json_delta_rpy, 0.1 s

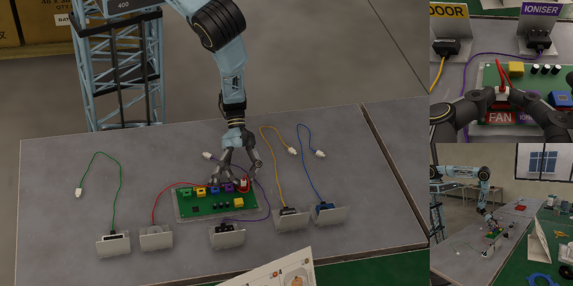R 663 149 52, 79 -25 -56, -30 -95 0, 12, tips 0 -19 175, 30 95 176, 0 17 176, -30 107 171. Camera 1680 -547 1569, -59 33 -74, 45 89 4

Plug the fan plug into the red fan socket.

{"arm": {"position": {"x": 0.0, "y": 0.1, "z": 1.5}, "grip": 0.00, "thumb": {"thumb_x": 0.0, "thumb_y": -8.7, "thumb_z": 3.8}, "index": {"index_x": 0.0, "index_y": 9.6, "index_z": -5.5}, "middle": {"middle_x": 0.0, "middle_y": 12.0, "middle_z": 6.5}, "ring": {"ring_x": 0.0, "ring_y": 1.9, "ring_z": -1.7}}}
